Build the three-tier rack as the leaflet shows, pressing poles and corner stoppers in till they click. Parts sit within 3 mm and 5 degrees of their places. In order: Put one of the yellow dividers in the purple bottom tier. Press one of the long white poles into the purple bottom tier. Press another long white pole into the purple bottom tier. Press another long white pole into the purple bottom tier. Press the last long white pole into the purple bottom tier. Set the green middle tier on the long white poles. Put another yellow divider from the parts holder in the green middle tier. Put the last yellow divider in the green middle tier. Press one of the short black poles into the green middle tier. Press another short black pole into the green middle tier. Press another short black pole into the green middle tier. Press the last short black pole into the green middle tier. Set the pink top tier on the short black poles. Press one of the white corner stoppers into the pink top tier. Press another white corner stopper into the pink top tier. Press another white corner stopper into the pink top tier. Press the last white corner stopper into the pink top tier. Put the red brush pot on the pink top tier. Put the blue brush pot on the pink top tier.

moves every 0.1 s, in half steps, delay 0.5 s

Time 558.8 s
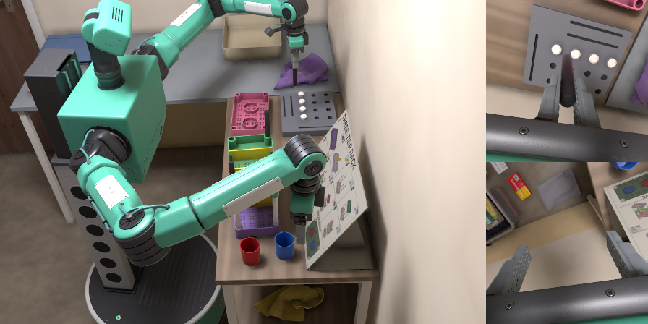C542 R517732456500600500521500598088e432701429 L521750652500600501495499600015e456711717

L439478405
L439478405
L437478404e542460441
L437478404e541456435
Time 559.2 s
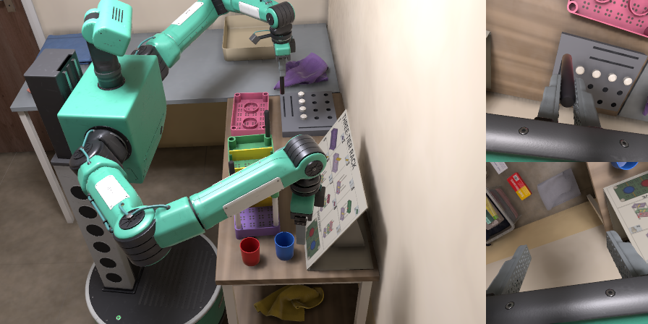C542 R517732456500600500521500598088e432702429 L510746635500600501495499600015e462706711

L437478404e540456428
L437480404
L439480407
L439480407
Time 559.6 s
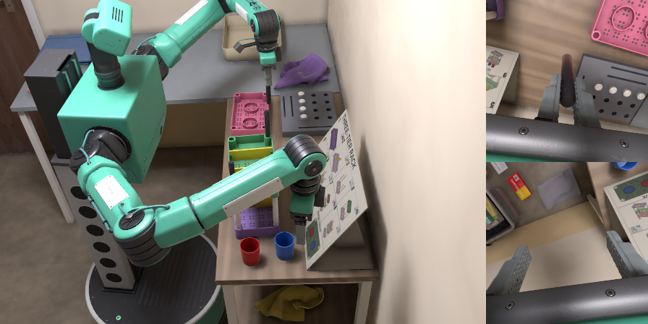C542 R517732456500600500521500598088e432701429 L498741615500600501495499600015e470699701

L439480407
L443484416e521460412
L451490429
L466498453
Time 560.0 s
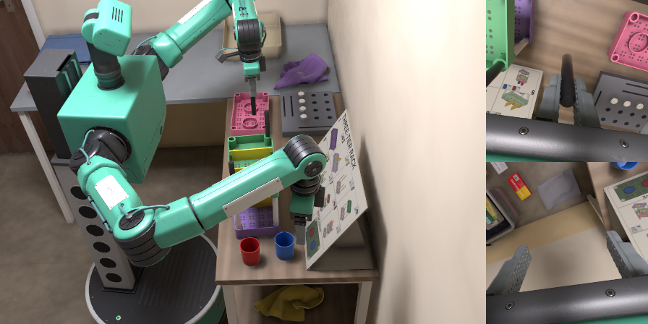C542 R517733455500600500521500598088e432702429 L485737595500600501495499600015e478690685

L480506476
L493506493
hold
hold
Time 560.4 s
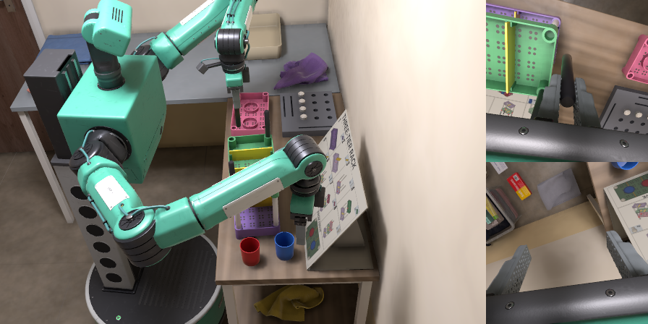C542 R517733455500600500521500598088e432701429 L474734577500600501495499600015e483681667

hold
hold
hold
L499498506
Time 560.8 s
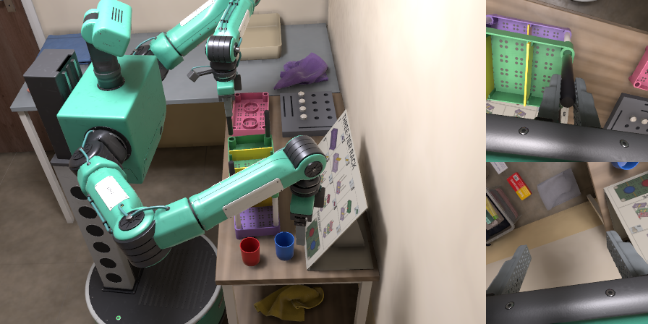C542 R517733455500600500521500598088e432701429 L470735572500600501495499600015e484681664

L499500506
hold
hold
hold
L497512504
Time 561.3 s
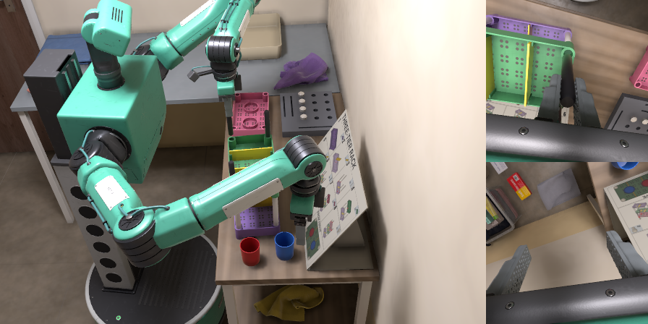C542 R517733455500600500521500598088e432701429 L470734572500600501495499600015e484681664

L497524504
L497534504
L500534502
L498534502
L498534502
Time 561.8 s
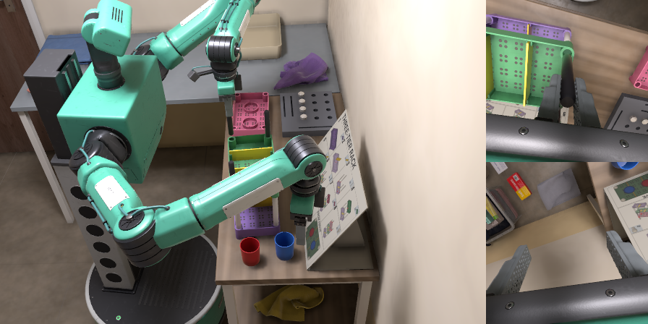C542 R517733455500600500521500598088e432701429 L470735572500600501495499600015e484681664

L497532504
L500524502
L500516502
L500506502
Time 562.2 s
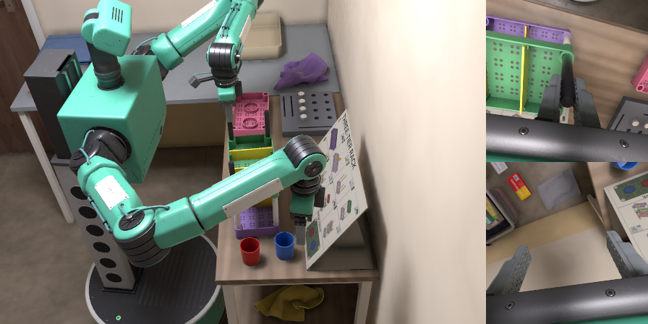C542 R517733455500600500521500598088e432701429 L470743572500600501495499600015e486685664

L499500504
L499494504
L497492504
hold
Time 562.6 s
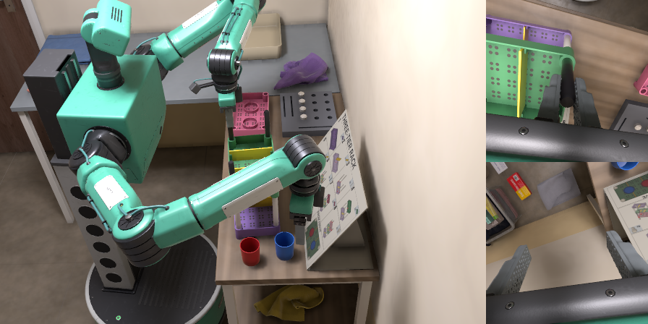C542 R516732455500600500521500598088e432701429 L470745572500600500495500600015e487686663

L498496502500500498500
hold
hold
L497500504
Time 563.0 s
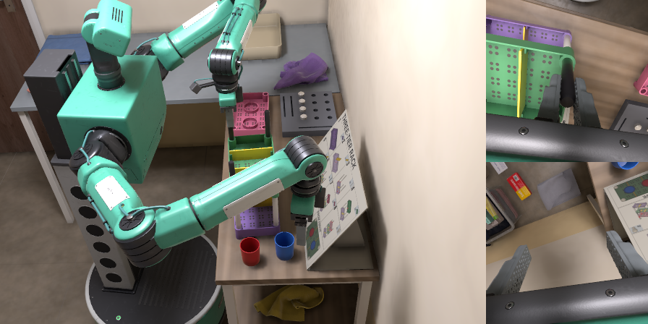C542 R517733455500600500521500598088e432702429 L470745572500600501495499600015e487686664

L498504502500500500517
Le498496498
hold
hold
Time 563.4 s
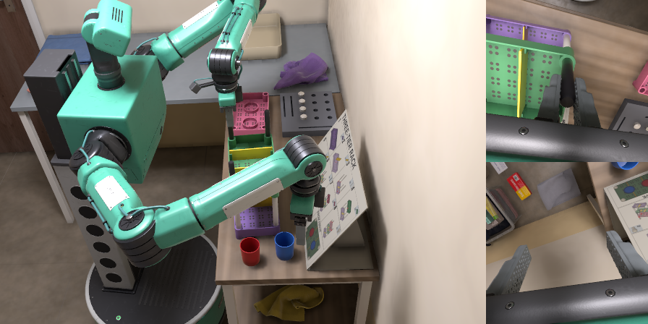C542 R517732455500600500521500598088e432701429 L470744572500600501495499600015e487685663

L497496504
L499482504
L499464504
L497438504
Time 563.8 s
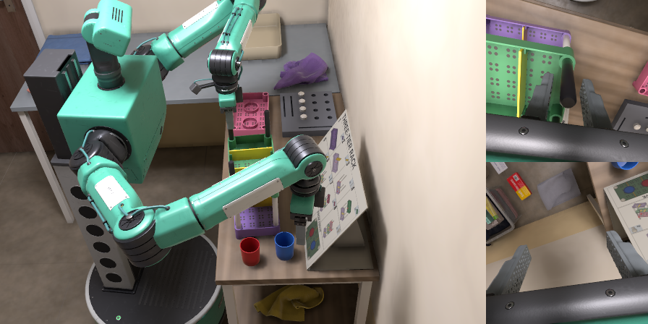C542 R517733455500600500521500598088e432701429 L470745572500600501495499600032e486685663

L498424512
L501440535498502500500
L506472562
L512512586500504500500
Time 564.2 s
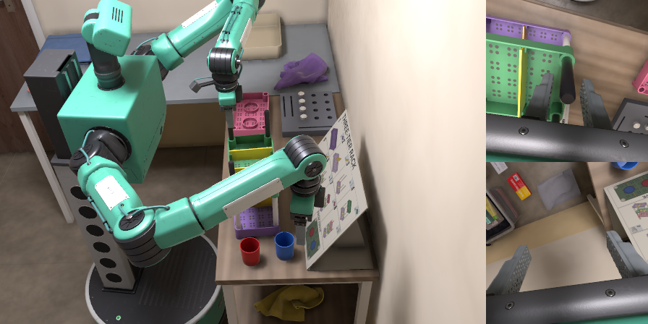C542 R517733455500600500521500598088e432701429 L470742572500600501495499600032e485683663

L516538597
L516556597500504500500e473554595
L512562594500504500500e467558593
L511566592500504500500e462562588
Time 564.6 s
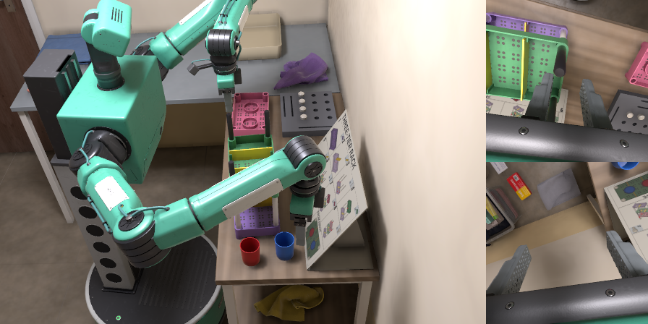C542 R517733455500600500521500598088e432701429 L471730578500600500496500600032e481681671

L513568590502504500500e459564586
L513570588500504498500
L512574584500504498500
L511578580500504500500
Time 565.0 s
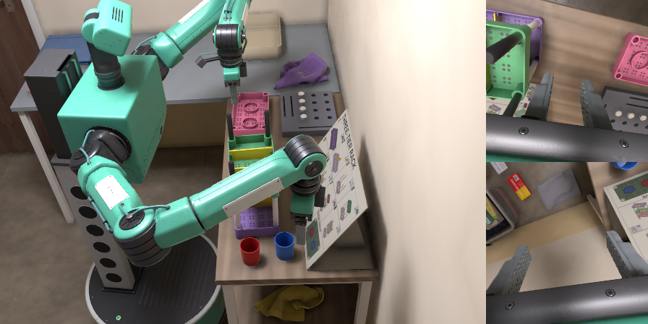C542 R517732455500600500521500598088e432701429 L475740598500600500499500600032e476692691

L510582575
L509588569502502500500
L510590563502502498500
L508596553500504498500e455540534
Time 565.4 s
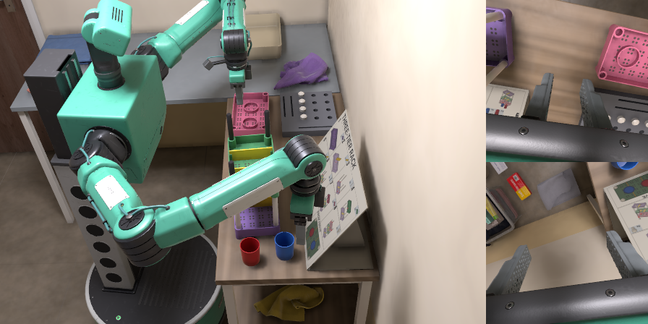C542 R517732455500600500521500598088e432701429 L477756616500600500502500600032e466705708

L506600544
L502594529
L501582516
L500558508
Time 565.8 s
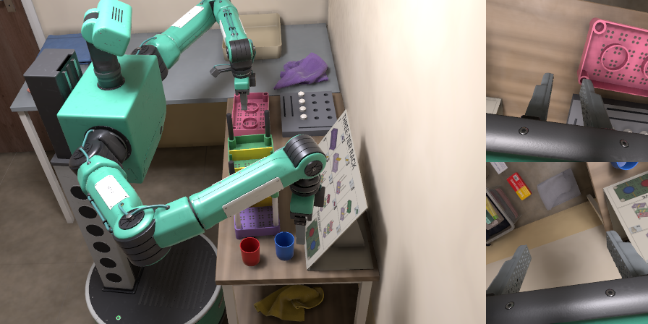C542 R517732456500600500521500598088e432701429 L480774630500600500503500600032e454718720

L500534502
L498514500
hold
hold
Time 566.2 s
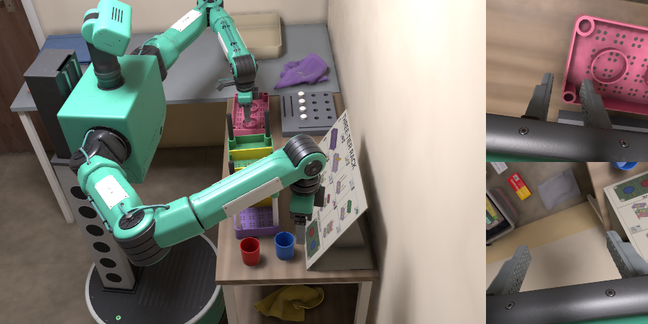C542 R517732456500600500521500598088e432702429 L481794637500600500505500600032e449725723

hold
hold
hold
hold
